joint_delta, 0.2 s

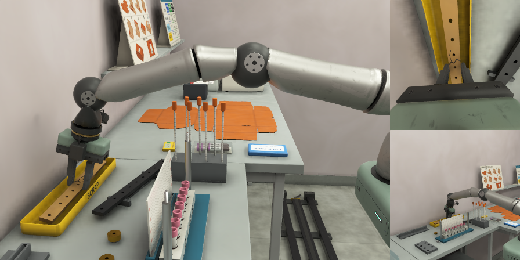R joints 1 71 16 36 -18 62 -79, 815 41 35, 22 -1 -97, -97 3 -22, 28. Torso joints 533. Camera 451 895 442, 9 -95 -30, -100 -9 0

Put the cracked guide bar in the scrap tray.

R500506499503499491501493
